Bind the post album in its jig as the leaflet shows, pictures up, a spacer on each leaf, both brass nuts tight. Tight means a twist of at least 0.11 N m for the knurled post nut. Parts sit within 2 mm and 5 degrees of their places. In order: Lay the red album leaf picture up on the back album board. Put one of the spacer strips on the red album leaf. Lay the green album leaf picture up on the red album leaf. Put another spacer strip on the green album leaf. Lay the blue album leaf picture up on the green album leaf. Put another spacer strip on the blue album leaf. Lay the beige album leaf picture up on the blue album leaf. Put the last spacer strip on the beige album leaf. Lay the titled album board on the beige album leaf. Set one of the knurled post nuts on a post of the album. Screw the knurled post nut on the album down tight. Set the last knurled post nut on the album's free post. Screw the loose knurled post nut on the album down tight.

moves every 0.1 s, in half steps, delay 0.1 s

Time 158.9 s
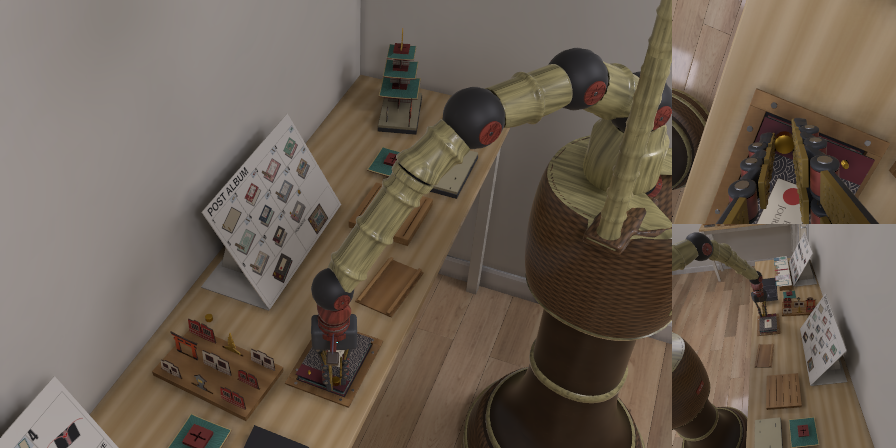C542 R496846509500600501400500501016e562702544

hold
hold
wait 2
R503496501500500500518
hold
hold
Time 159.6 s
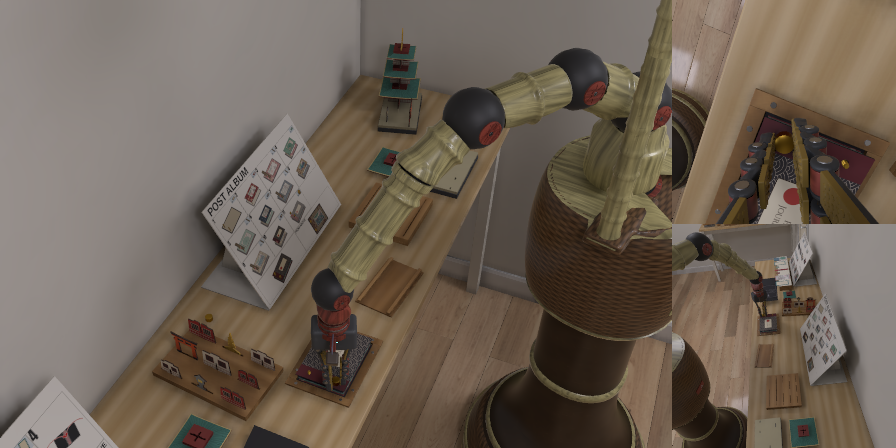C542 R496846509500600501400500498016e562702544

hold
hold
hold
hold
hold
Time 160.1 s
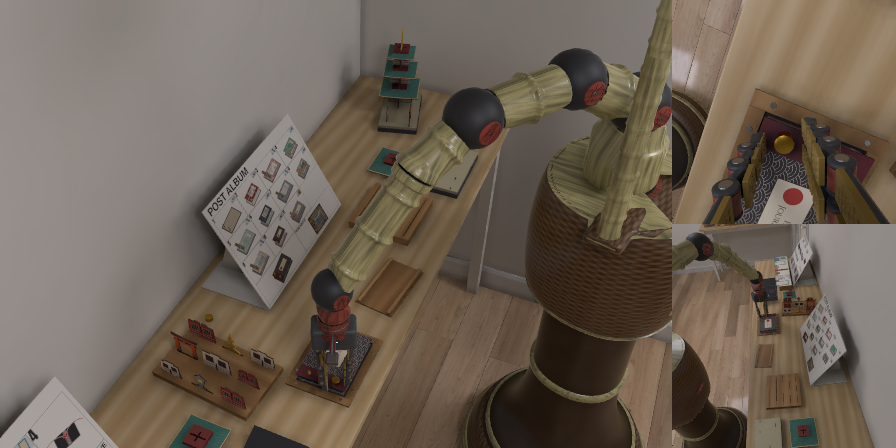C542 R496846509500600501400500498034e562702544

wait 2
R504462500
R503424501
R496390498
R494382497
R475392489
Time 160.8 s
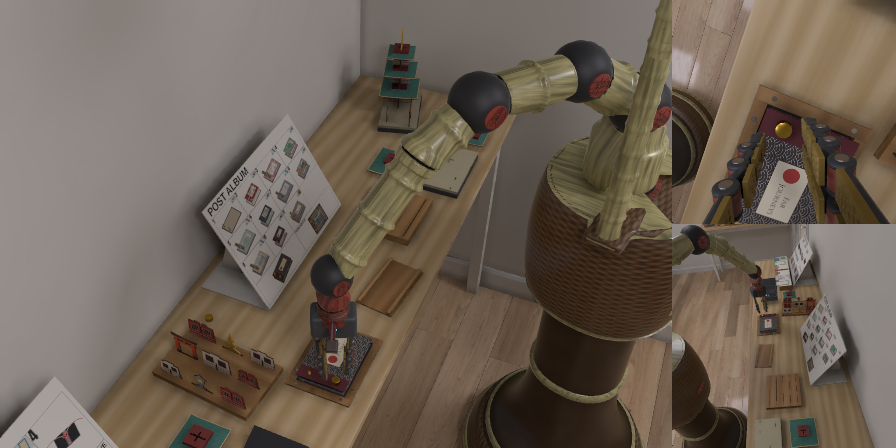C542 R496834509500600501400500498034e564692546

R459414480
R452448477
R455470477
R475488489
hold
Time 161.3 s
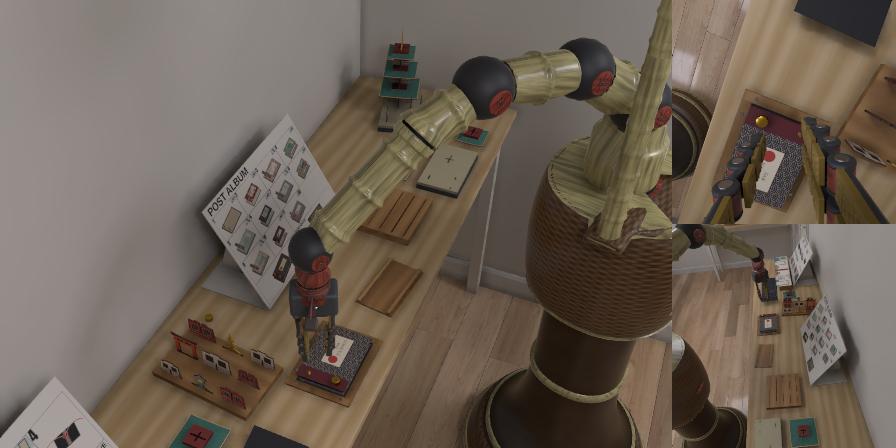C542 R486816505501600501400501498034e564688546

hold
hold
hold
hold
R502498499
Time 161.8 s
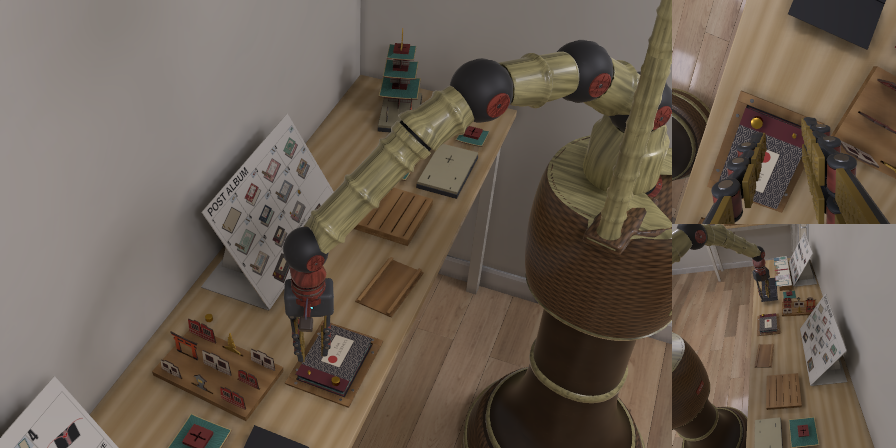C542 R485815504500600501400500498034e564689546

R502498499
hold
hold
hold
B502503500
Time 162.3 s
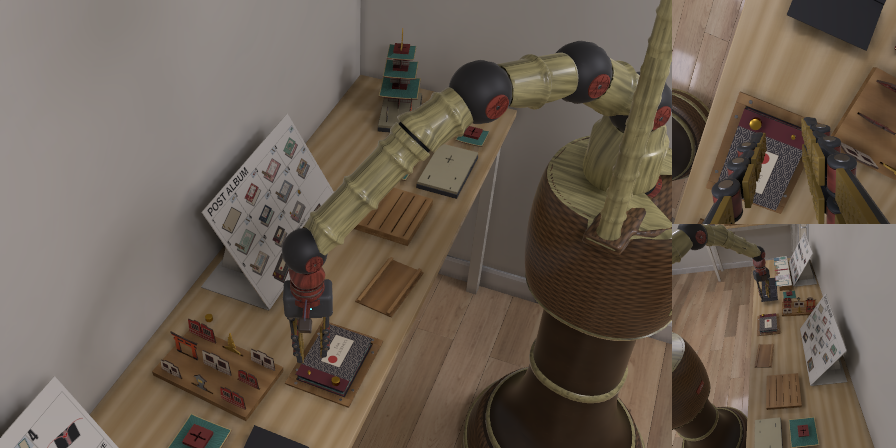C542 R484815504500600501400501498034e564689546

B506512500
R500498500 B513524500
B519536500
B524546500
B527553500
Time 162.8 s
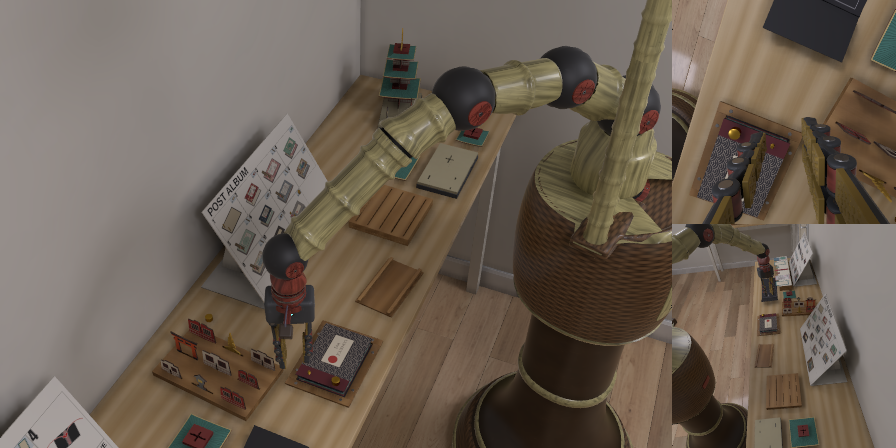C542 R473815499500600501400500498034e554691541

B529555500
B529553500
B526549500
B521541500
B515530500
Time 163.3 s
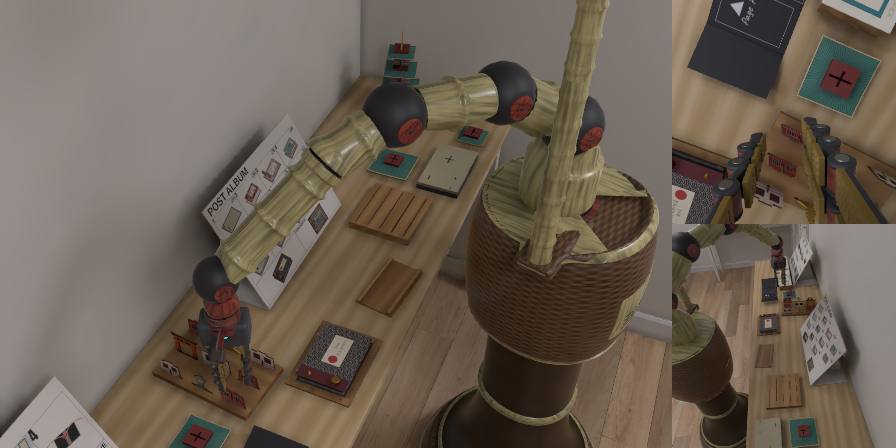C542 R444816486501600501400501498034e527689529

B509517500
hold
hold
hold
hold
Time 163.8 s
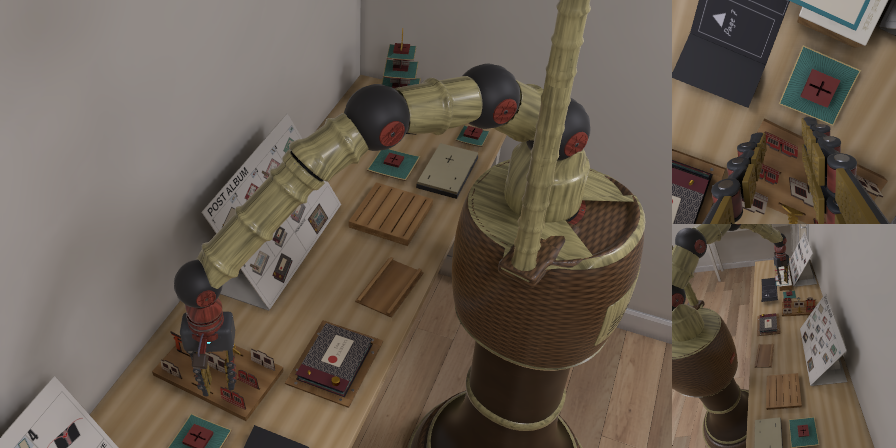C542 R440815484500600501400500498034e519688525

hold
hold
hold
hold
hold
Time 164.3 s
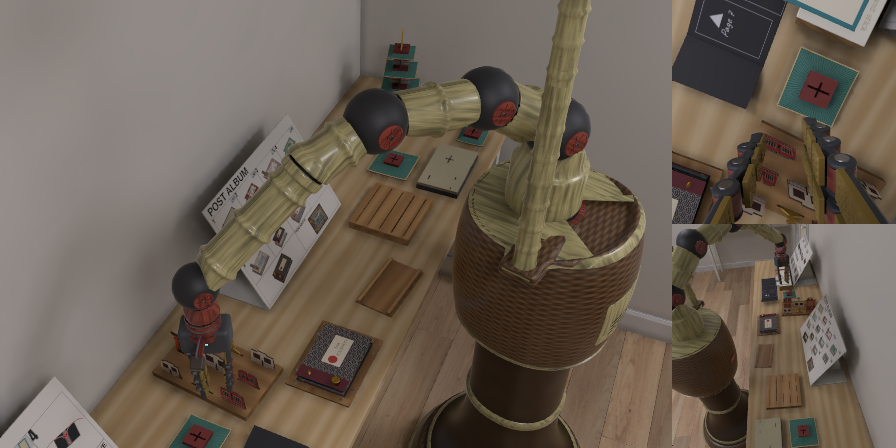C542 R438816483501600501400501498034e518690525

hold
R501466513500494500500
R494440531500486500500
R485434563498470501500
R481454596500456500500
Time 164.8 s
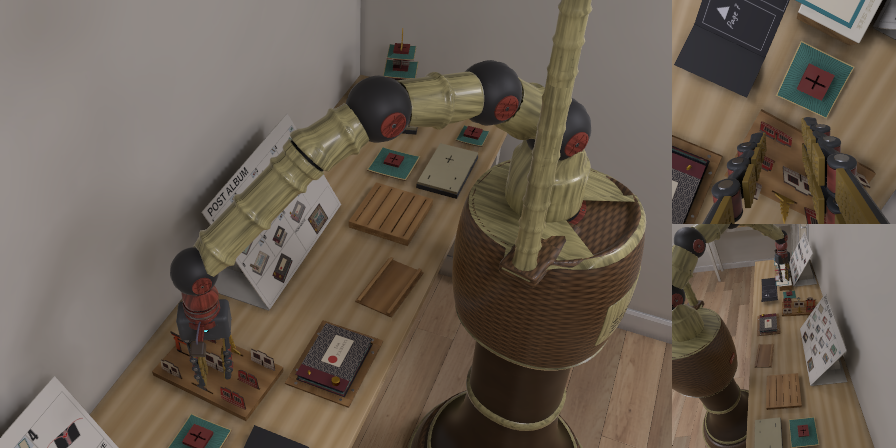C542 R438808488500600501400500491034e519685527

R477476617499446498500
R474490621499444498497
R474500621500444500500
R473496619500442500500
R476496620500442500500
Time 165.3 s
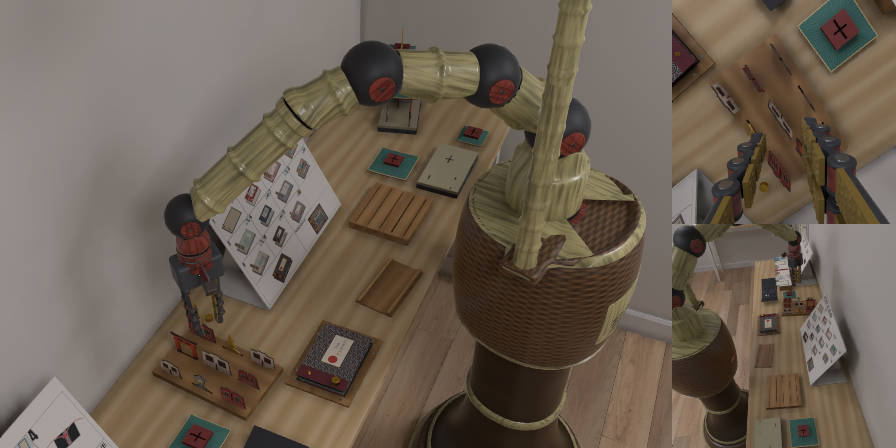C542 R431804518500600500416500445034e516678543

R476496620501444502500
R476496620501444502500
R475500618501448502500
R475512611500460500500
R480530599500474500500
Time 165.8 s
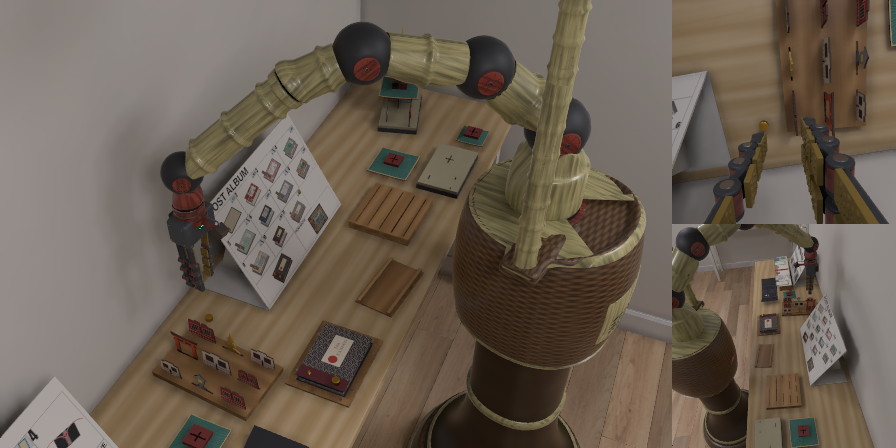C542 R423805549500600499452499412031e513678559

R488554564501486502500
R497574531
R504582507
R503580501
R503576498
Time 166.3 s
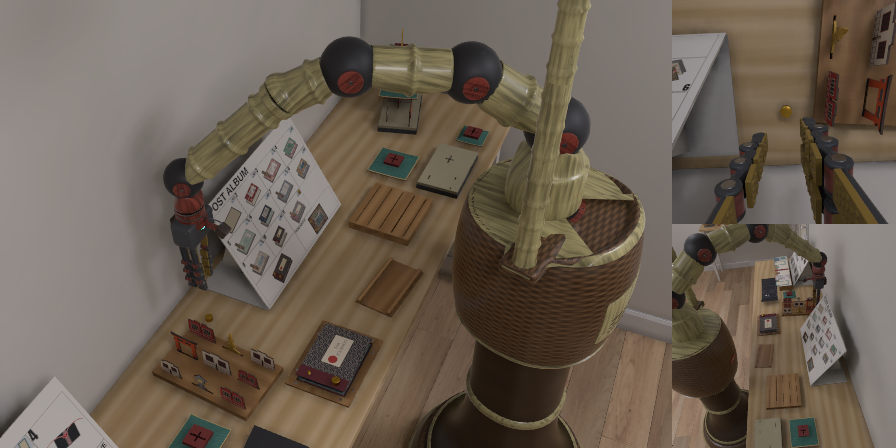C542 R420822561500600499460500408031e507690567

R504574500
R504562500
R505548502
R504524500
R504506500
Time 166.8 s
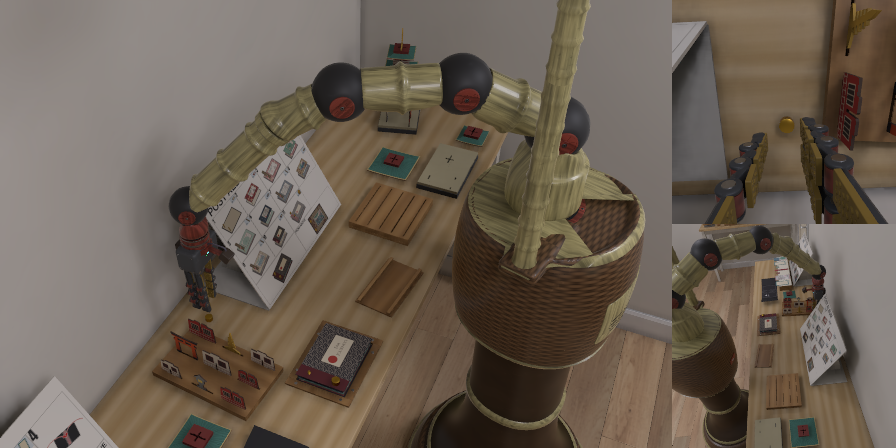C542 R420840561500600500460500408031e503703567

hold
R504496500
hold
hold
R500516500
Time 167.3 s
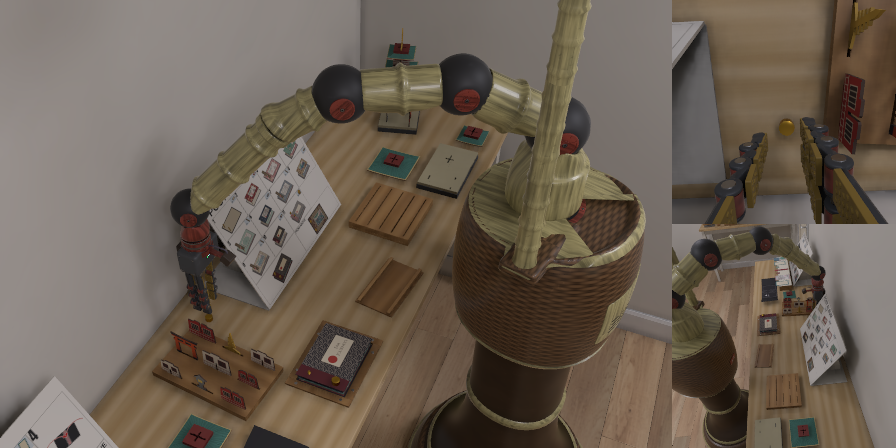C542 R421840561500600500460500408031e503704567

R499536498
R501548497
R501540497500500500500
R502530499
R504520500
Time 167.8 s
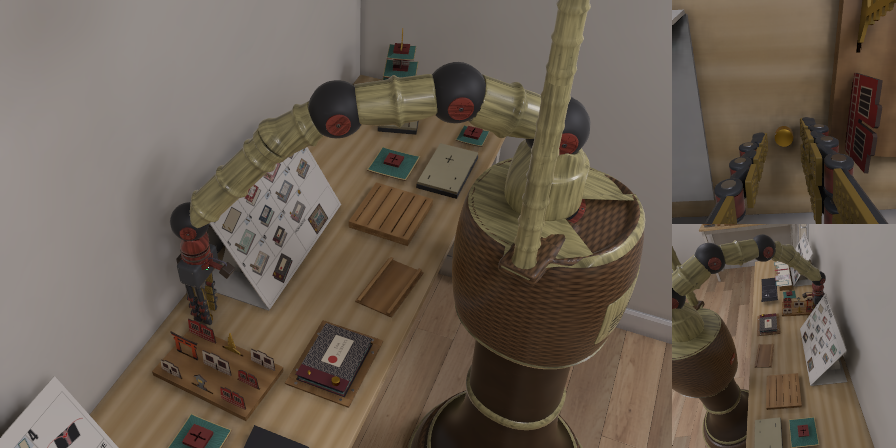C542 R420850561501600500460500409031e501712566

R503508501
hold
hold
R503494501501500502469
hold
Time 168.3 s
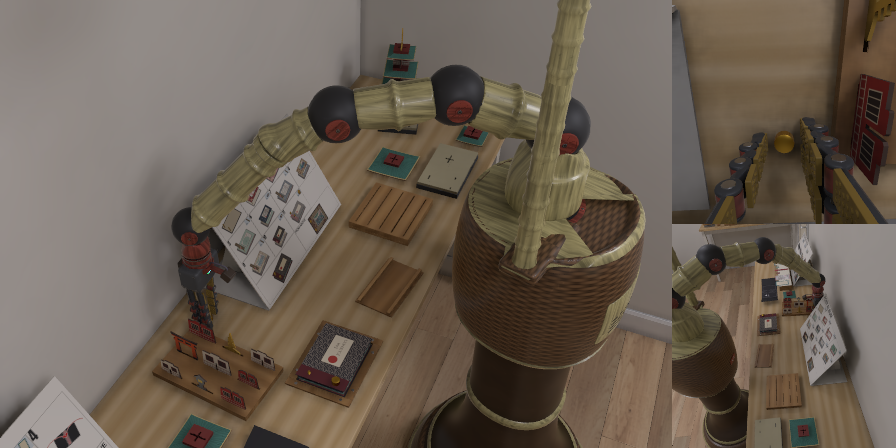C542 R420853561500600500460500408031e501715566

R504496500500500500500
R504496500
hold
hold
hold
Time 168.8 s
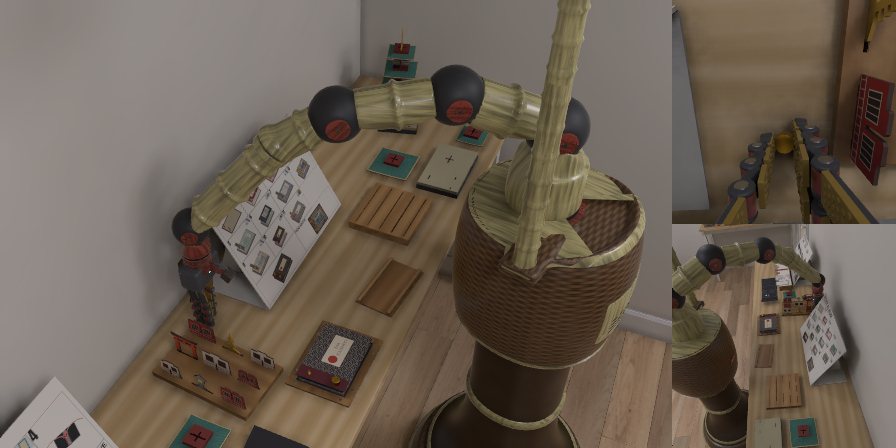C542 R420852561500600500460500409016e501715566

hold
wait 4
R504494500
hold
hold
hold
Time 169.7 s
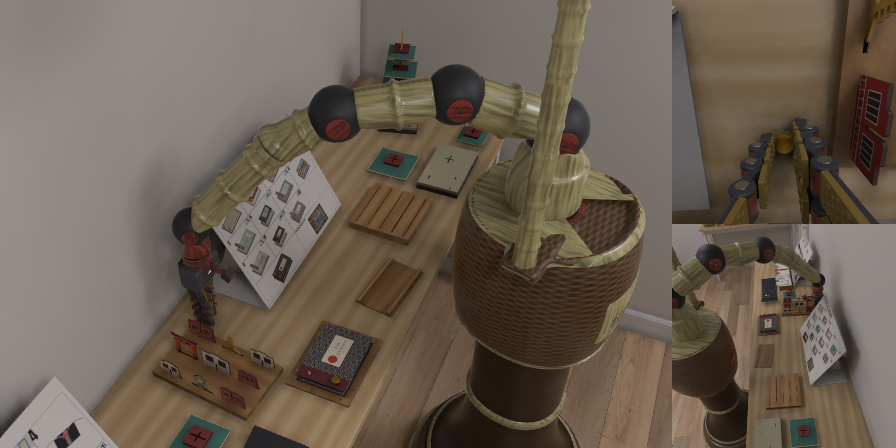C542 R420852561500600500460500409016e501715566

hold
R503476501
R504454502
R501428502
R504416500
R502406499
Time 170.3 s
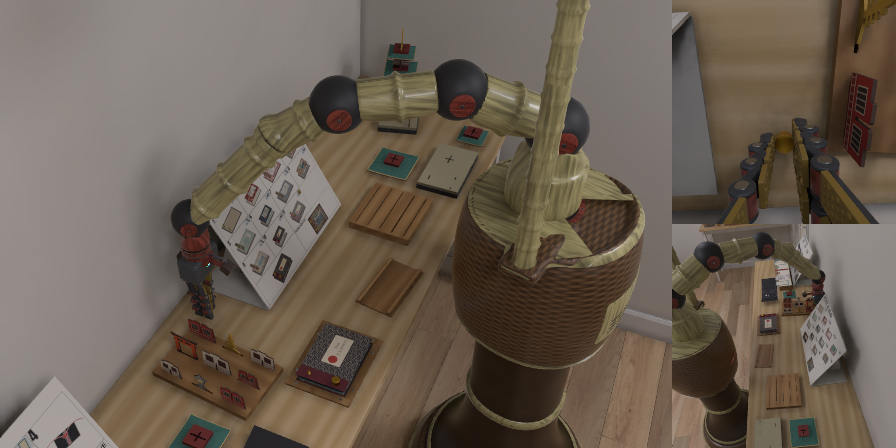C542 R420845561500600500460500408016e502708566

R503402501
R503402501
R503402501
R503404501
R506406499500496500500
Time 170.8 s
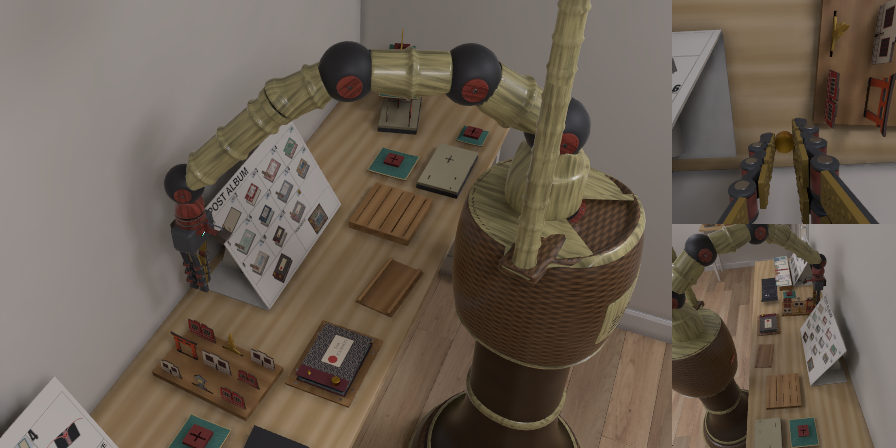C542 R420821561500600500460500408016e507690566

R531432489499480498500
R557464479499460498500
R588506468502438499500
R604534464500424500500
R613550461499418498500
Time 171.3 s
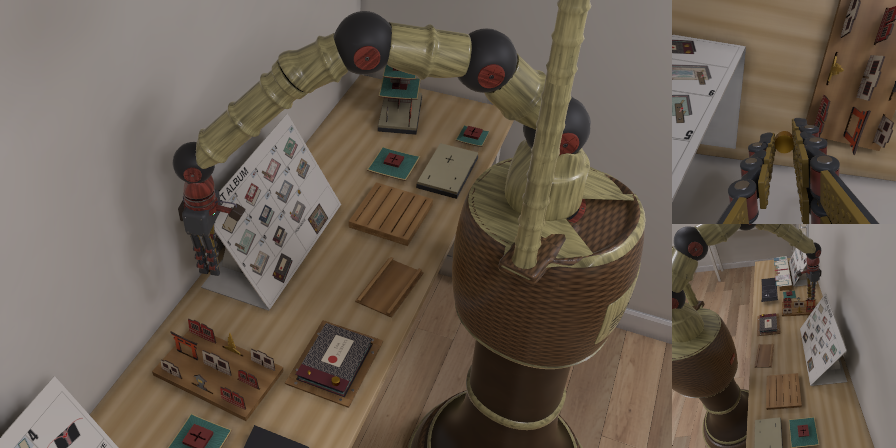C542 R430808557500600500485500401016e515675564

R611550460499418498500
R610548458499416498500
R609548452499416498500
R604550443500414500500
R594550435500416500500
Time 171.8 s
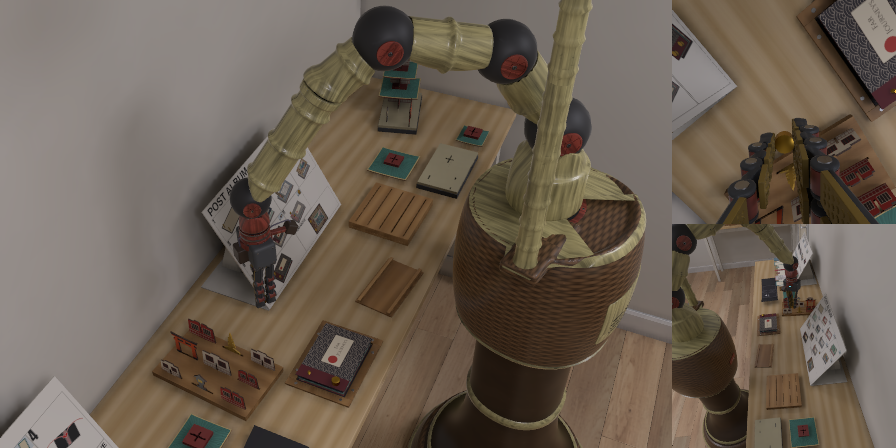C542 R458822545500600500557500418016e522670557

R573546417499420498500
R548542402497428499500
R532538399497444499500
R529532410498462501500
R534524435498480501500
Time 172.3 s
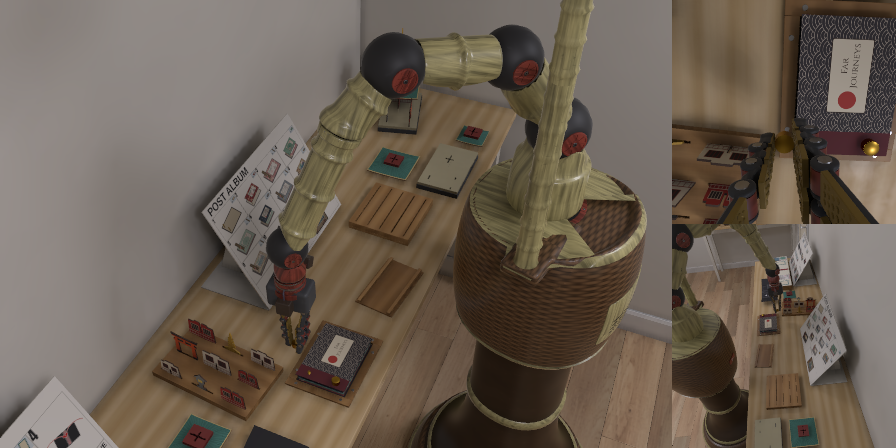C542 R475835523500600501596500471016e525676542

R537518460
R527508482
R511500496
hold
hold
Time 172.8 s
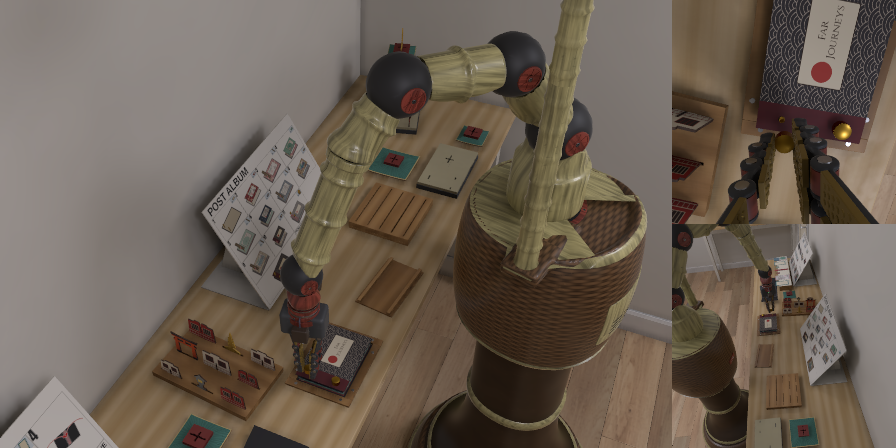C542 R481840513500600500598500480016e527679534

hold
hold
R504498502
R504500507
R505504509
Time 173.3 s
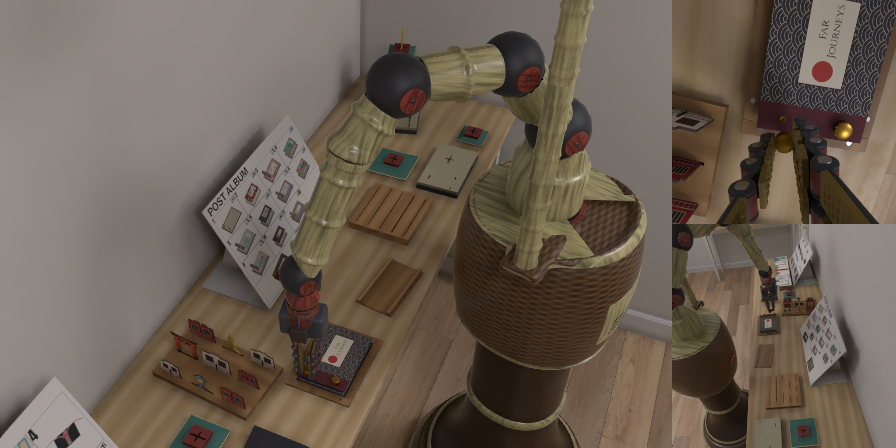C542 R481840513500600500598500480016e526679534

R503504510
R503504510
R502504508
R505504509
R505504509
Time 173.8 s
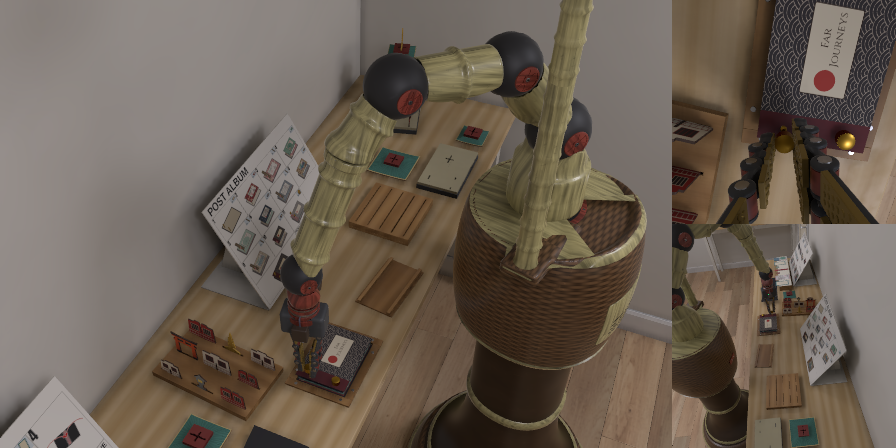C542 R481842515500600500598500480016e526680535

R504504507
R502504503
R501504502
R503502501
R504500500
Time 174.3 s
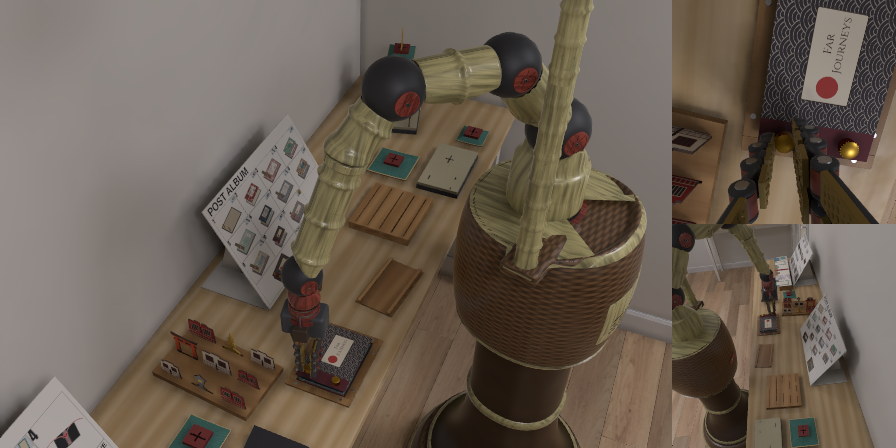C542 R481844516500600500598500480016e525682536

R503498498
R504498500
hold
hold
R503498501
R503502501
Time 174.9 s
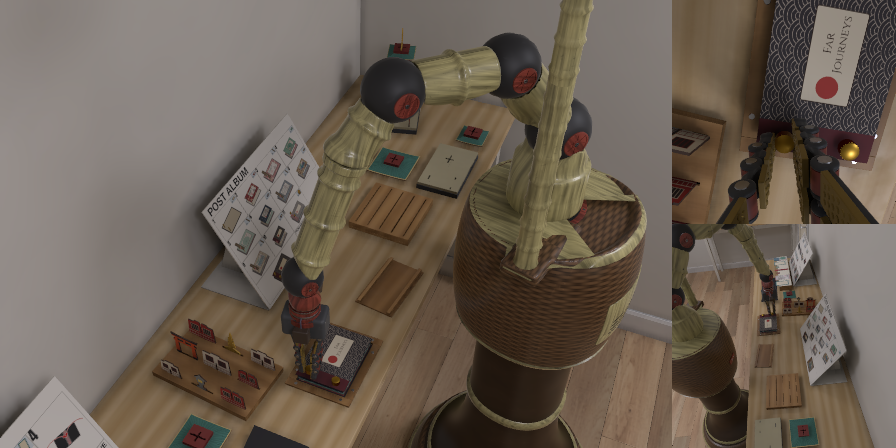C542 R481845516500600500598500480016e525682536

R503506501
R503508501
R503496501
hold
hold
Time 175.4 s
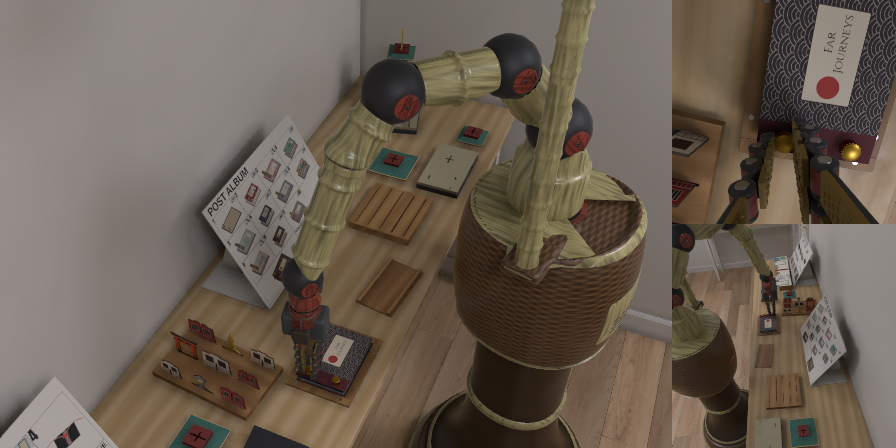C542 R481845516500600500598500480016e524683536

hold
hold
hold
R502496499500542500500
R502496499500584500500
R502496499500604500500
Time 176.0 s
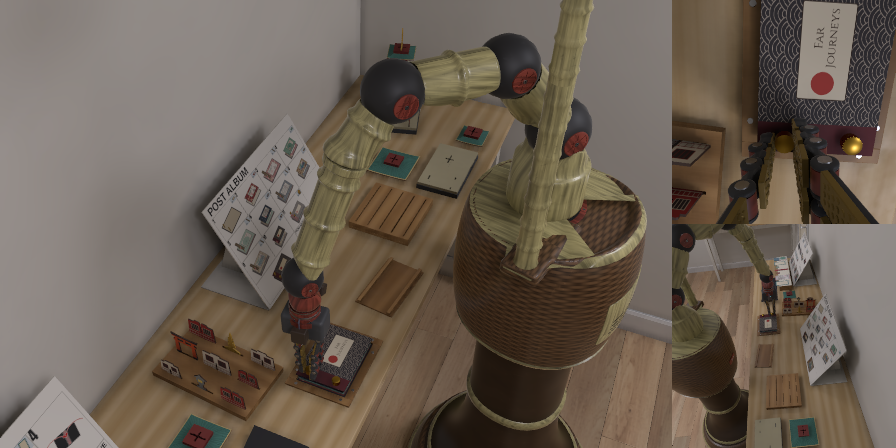C542 R481845516500600500588500453016e524682536

R503496501500606500500
R503496501500606500500
R503496501502606499500
R503496501502606499500
R503496501501606502500
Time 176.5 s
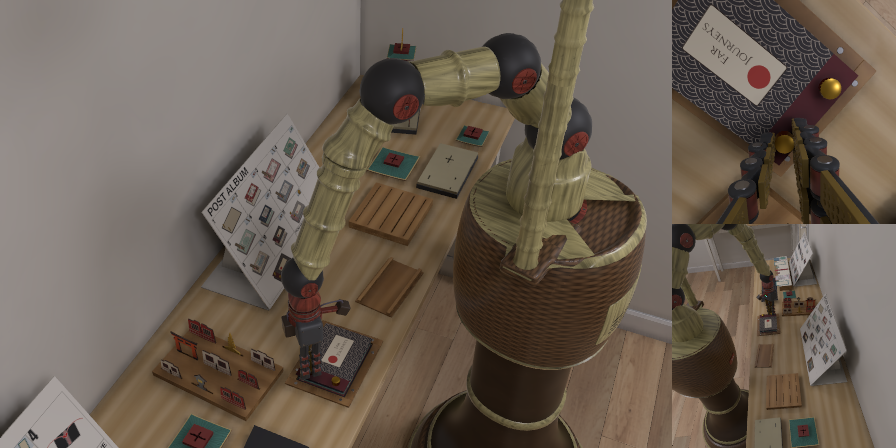C542 R481845516501600500522500402016e524682536

R503496501501606502500
R502498499503606501500
R502498499502606499500
R503496501500606500500
R501496502501606502500
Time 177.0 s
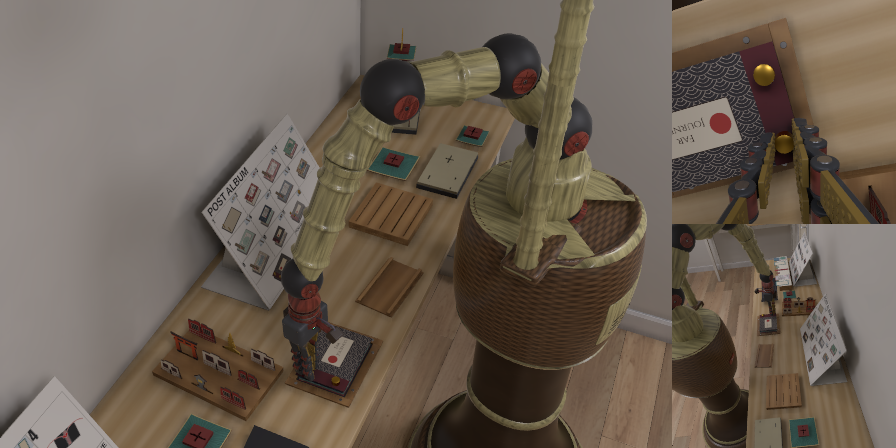C542 R481846516501600500433500426016e524683535

R501496502501606502500
R502496499501606502500
R502496499500606500500
R503498501501604502500
R503498501501606502510
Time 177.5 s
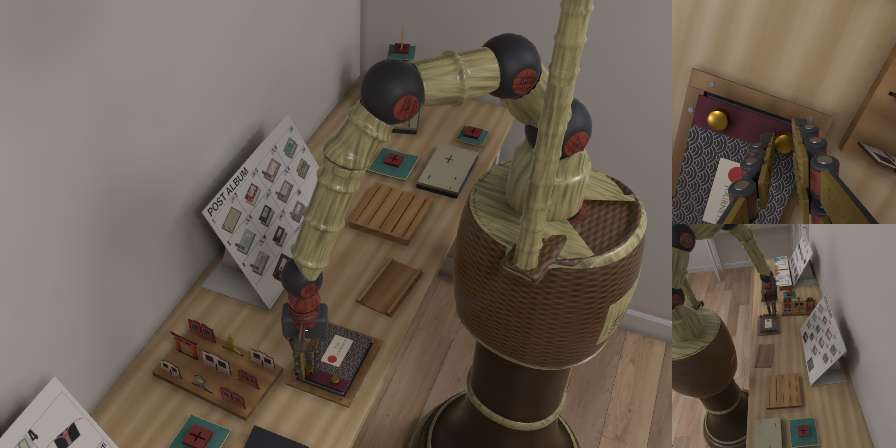C542 R481846516500600500401500513016e524683536

R504498500500606500500
R503498501500600500500
R503498501500564500500
hold
hold
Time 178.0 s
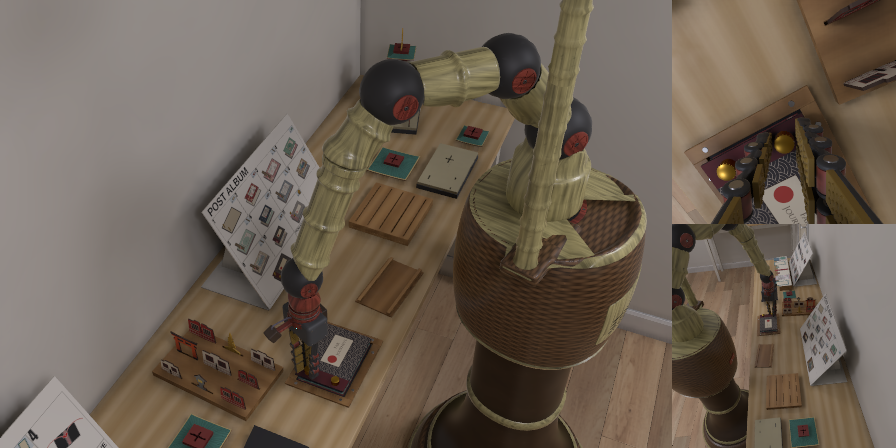C542 R481846516500600500437500578026e524683536

hold
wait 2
R503496501500456500500
R503496501500410500500
R504496500500388500500
R504496500500386500500
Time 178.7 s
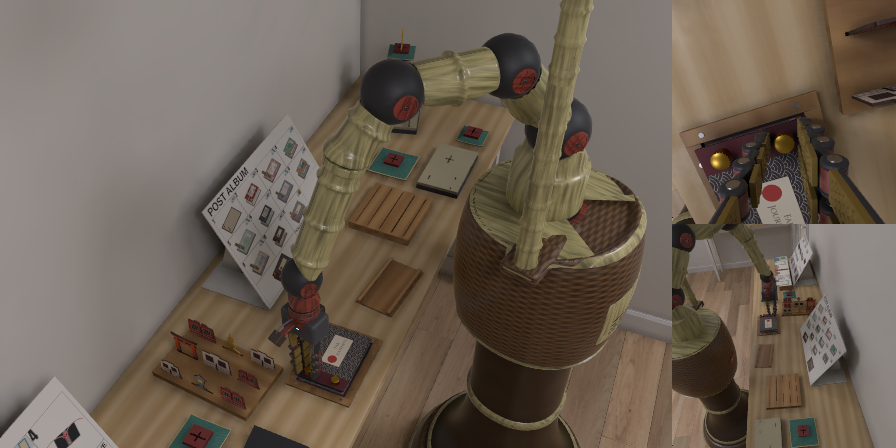C542 R481846516500600500416500555026e524683536

R503496501498388501500
R503496501498388501500
R503496501500388500500
R502496499500386500500
R502496499500386500500
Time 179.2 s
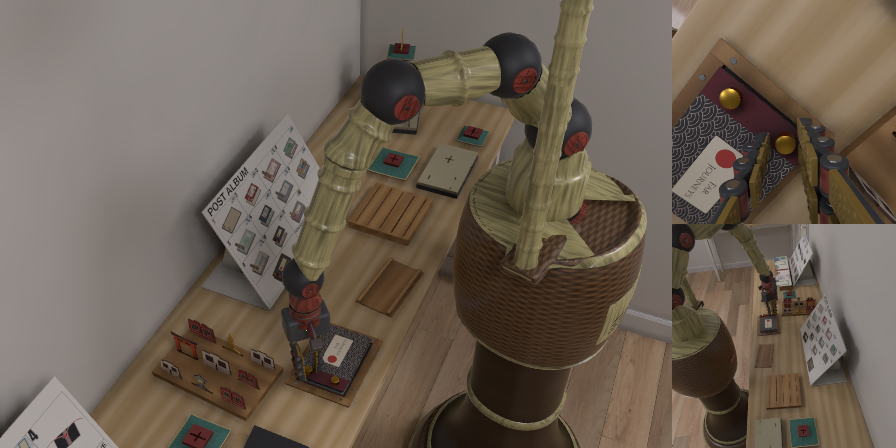C542 R481846516500600500410500457026e525683536

R503496501499386498500
R503496501499388498500
R501496502498388501500
R503496501498386501500
R503496501500386500500
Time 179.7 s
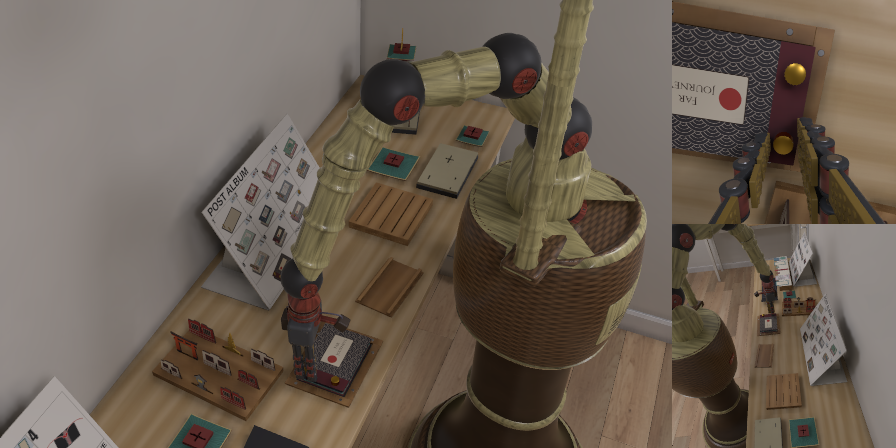C542 R481846516500600500489500401026e525683536

R503496501500388500500
R503498501500388500500
R503496501500386500500
R503496501498386501500
R503496501498388501500
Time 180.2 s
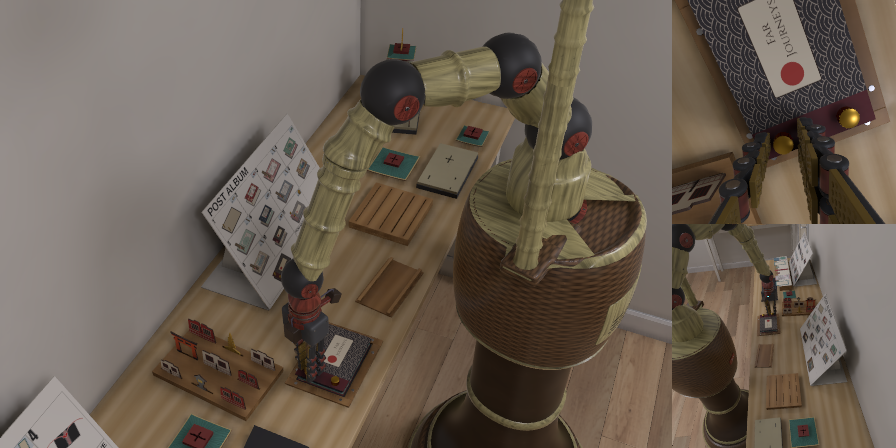C542 R481846516500600500580500439026e525683536

R503496501500388500500
R502496499500386500500
R502496499500386500500
R503498501500388500500
R503496501500388500500
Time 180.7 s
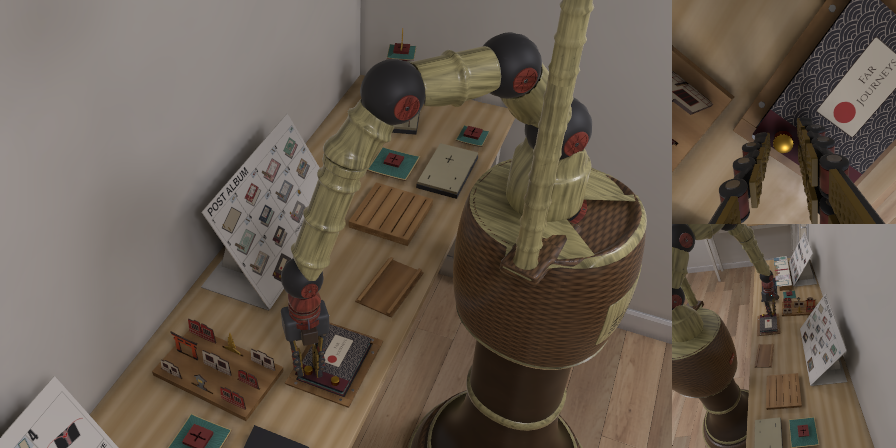C542 R481846516500600500593500536026e525683536

R503496501497386499500
R503496501497386499484
R503496501500388500500
R504496500500394500500
R504496500500432500500
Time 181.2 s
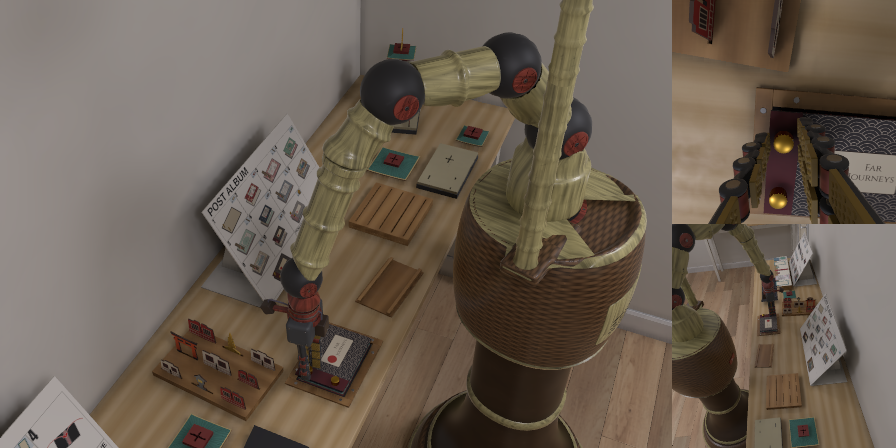C542 R481846516500600500518500598026e525683536

R503496501498474501500
hold
hold
hold
hold
R503496501500546500500
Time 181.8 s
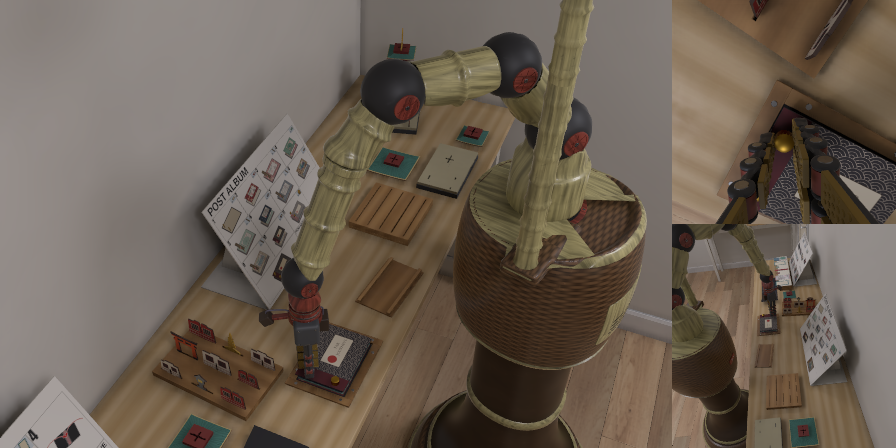C542 R481846516500600500488500599016e525683536

R503496501500590500500
R503496501503612501500
R503496501503612501500
R503496501502614499500
R503496501500614500500
